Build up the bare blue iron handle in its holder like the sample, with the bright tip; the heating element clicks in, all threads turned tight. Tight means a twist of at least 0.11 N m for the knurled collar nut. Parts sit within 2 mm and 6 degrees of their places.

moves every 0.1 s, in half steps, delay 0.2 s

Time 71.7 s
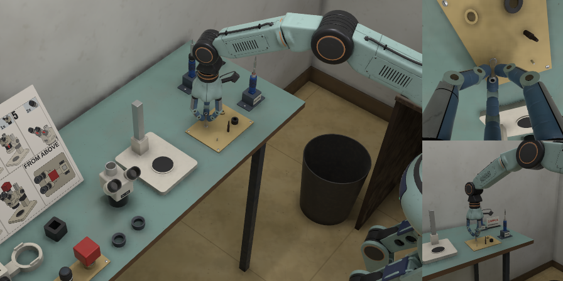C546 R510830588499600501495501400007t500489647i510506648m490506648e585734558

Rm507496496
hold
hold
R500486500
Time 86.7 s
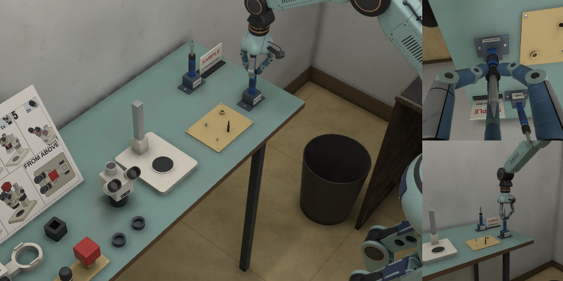C546 R545811618499600501401499487014t500485646i514507646m487508645e606707570

R500502500500612500500
R500502500500612500500t500513493i483492491m514490491
R498500500498612500500
R500500502498610500500
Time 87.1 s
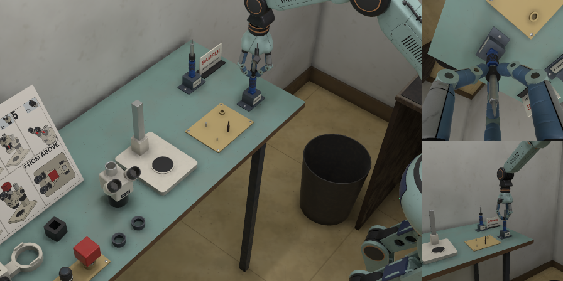C546 R545811618499600501418499557014t500485646i514507646m487508645e606707570

R500500502500610500500
R500500500500610500500
R500500500500608500500
R500500500500608500500
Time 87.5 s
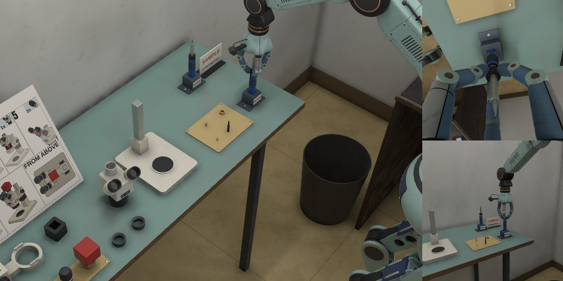C546 R545811618499600500498499600014t500486646i514508646m487508645e606707570

R500500500500608500500
R500500500500612500500
R500500500500612500500
R500500500500610500500
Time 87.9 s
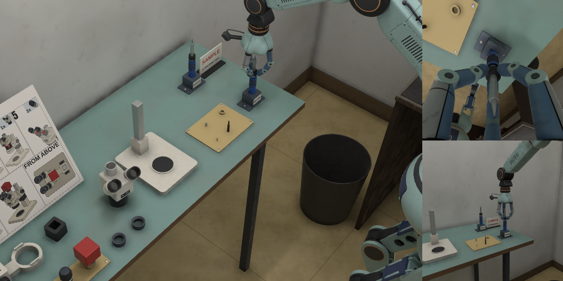C546 R545811618499600501571500570014t500486646i514508646m487508645e606707570

R500500500500608500500
R500500500500608500500t500510495i487493493m511493494
R500500500500588500500t500503498i496498498m504497498
R500500500500558500500t500499500i501501500m499500500
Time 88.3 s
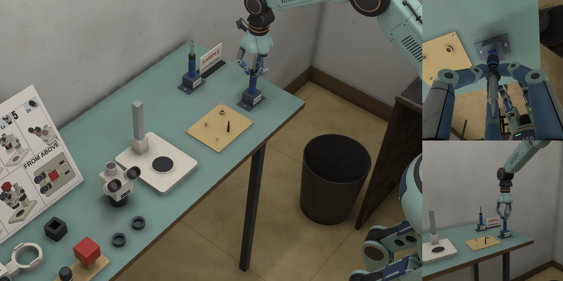C546 R545811618499600501600501505014t500486646i514508646m486508645e606707570

R500500500500510500500t500497500i503502500m497501500
R500500500500464500500t500496500i503502500m497502500
R500500500500424500500
R500500500500400500500
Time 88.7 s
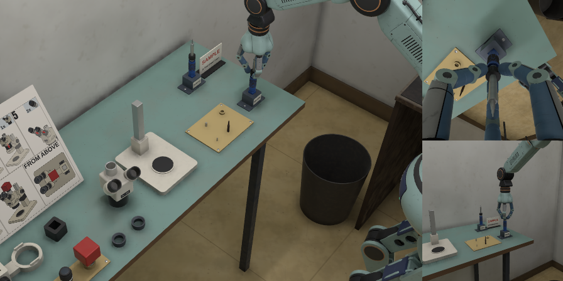C546 R545811618499600501595501468020t500483646i516509646m484509646e606707570

R500500500500392500500t500498500i501501500
R500500500500390500500i501501500m499501500
R500500500500388500500t500498501
R500500500500390500500m498501501
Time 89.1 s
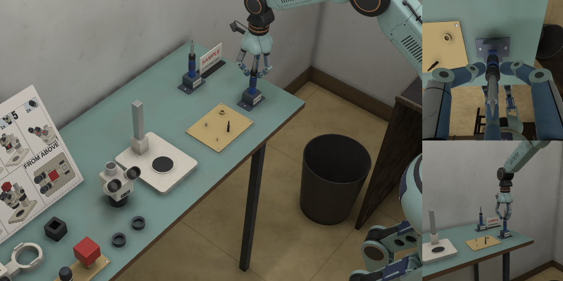C546 R545811618499600501591500540024t500480646i518511646m483510646e606707570

R500500500500390500500
R500500500500390500500i501500500
R500500500500390500500
R500500500500390500500
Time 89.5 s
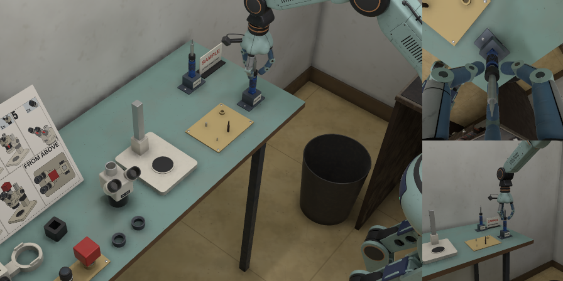C546 R545811618500600500541500591027t500478647i518511646m481511646e606707570

R500502500500388502500
R500502500500388502500
R500500500502390500500
R500498500502390500500
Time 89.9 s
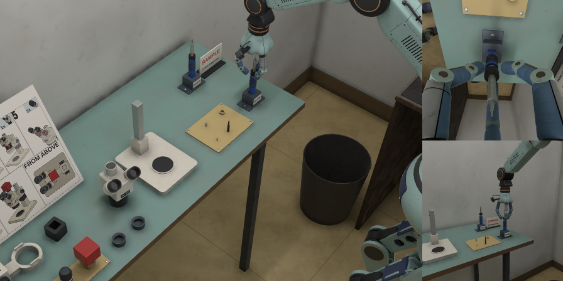C546 R545811618499600500460499591028t500478647i519511646m481511647e606707570

R500500500500390500500
R500500500500390500500
R500500500500390500500
R500500500502388500500
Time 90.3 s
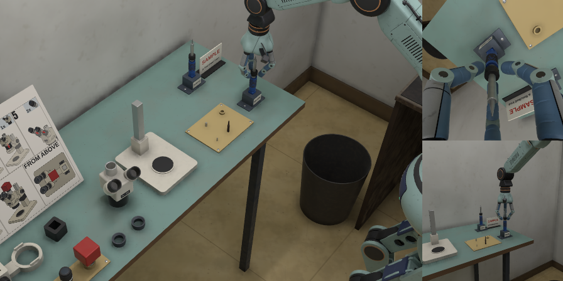C546 R545811618499600500403499522028t500478647i519511646m481511647e606707570

R500500500502390500500
R500500500500390500500
R500500500500390500500
R500500500502390500500
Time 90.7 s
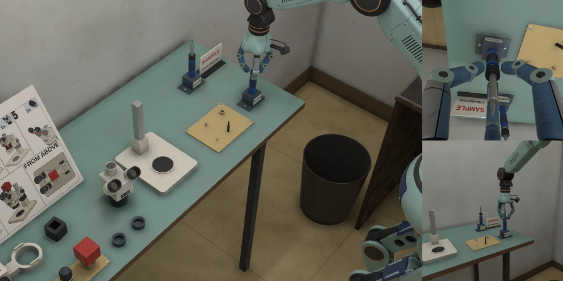C546 R545811618499600501418499442028t500478647i519511646m481511647e606707570

R500500500502390500500
R500500500502390500500
R500500500500388500500
R500500500500392500500t500506500i496498500m505497500
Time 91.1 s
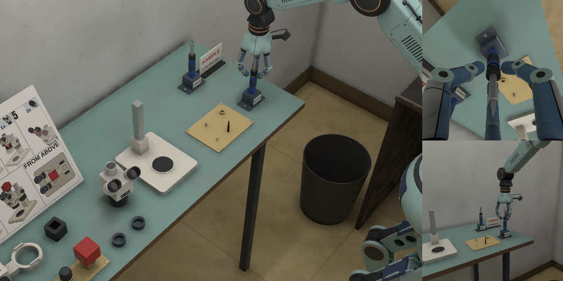C546 R545811618499600501487500401028t500478647i519511646m481511647e606707570

R500500500500412500500
R500500500502438500500t500506500
R500500500502466500500t500506500i496498501m505497500
R500500500500488500500t500506500i496497500m503498500
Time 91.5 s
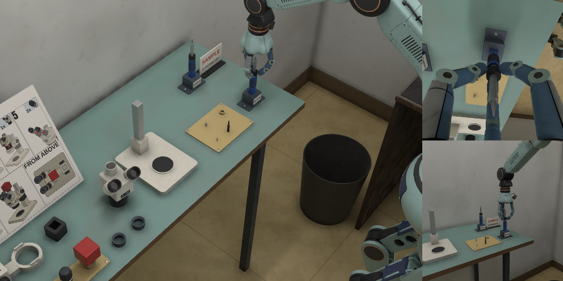C546 R545811618499600500556501417020t500483647i516510646m484509647e606707570

Rt500505497i494496497m507496496
Rt500509494i488492492m514492492
R500502500500504500500t500513491i483489488m519489487
R500500500500522500500m517490489
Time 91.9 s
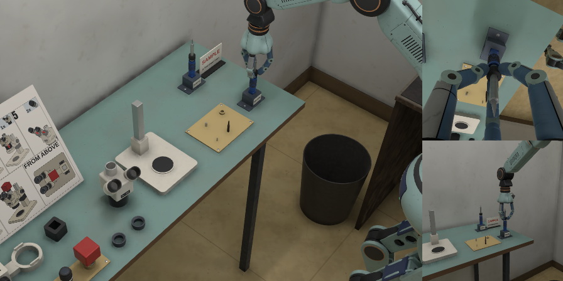C546 R545811618499600501564501423017t500486648i515510647m485509648e606707570

R500500500500546500500t500513493i484491490
R500498500500572500500
R500498500500592500500
R500500500500602500500
